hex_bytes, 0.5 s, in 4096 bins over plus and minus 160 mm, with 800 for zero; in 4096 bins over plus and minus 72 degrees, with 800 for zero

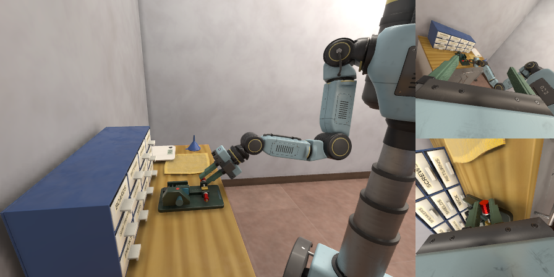R -6 376 633, -78 61 -13, 60 79 7, 20. L 460 -21 194, -76 7 65, 58 -39 72, 110. Camera 1226, 0 33 94, 100 -1 0

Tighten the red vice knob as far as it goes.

8078187F098E7FB7F6AE7800800800800800800000
